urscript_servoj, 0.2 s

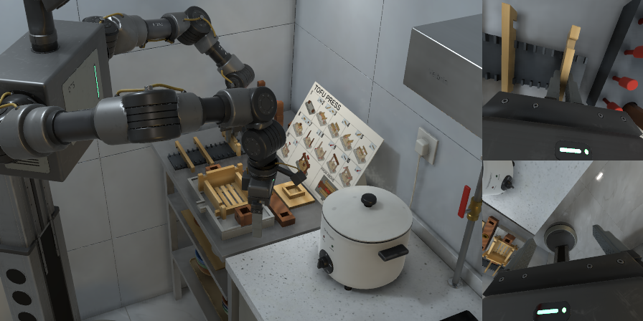R joints 111 13 -119 74 -73 26 150, 617 -177 373, 0 0 -100, 0 -100 0, 110. L joints 72 62 -120 75 -54 -8 -129, 374 628 53, -14 22 -97, 83 56 1, 11. Torso joints 922. Base. Camera 791 -1318 1316, -16 81 -56, 98 19 0
servoj([1.9432, 0.2338, -2.0766, 1.2970, -1.2673, 0.4592, 2.6120]) # right
rq_move(0) # right
servoj([1.2491, 1.0878, -2.0972, 1.3164, -0.9478, -0.1349, -2.2469]) # left
rq_move(229) # left
set_torso([0.922])
set_base([0.000, 0.000, 0.0000])

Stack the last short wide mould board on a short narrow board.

servoj([1.9433, 0.2346, -2.0764, 1.2980, -1.2671, 0.4587, 2.6122]) # right
servoj([1.3307, 1.1391, -2.0727, 1.4002, -1.0479, -0.1437, -2.2037]) # left
rq_move(255) # left
set_base([0.000, 0.000, 0.0001])
